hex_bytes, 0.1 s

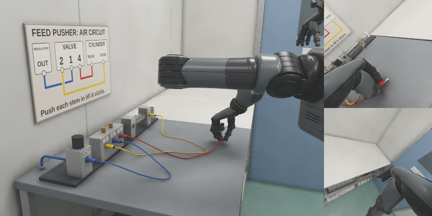R 632 51 1258, 0 100 0, -14 0 99, 96, tips 17 -13 122, 29 106 124, 6 107 125, -18 107 121. L 242 402 1054, 2 100 -1, 83 -3 -55, 6, tips 16 -35 124, 25 -59 125, 6 -57 125, -13 -41 58. Base. Camera 430, 0 26 97, 100 0 0

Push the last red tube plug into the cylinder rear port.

8008008008008008000008008008008008008008008008008008008007CF7C47487BC8196D3FFF8008008008008008008008008007FE7F67EE800800800
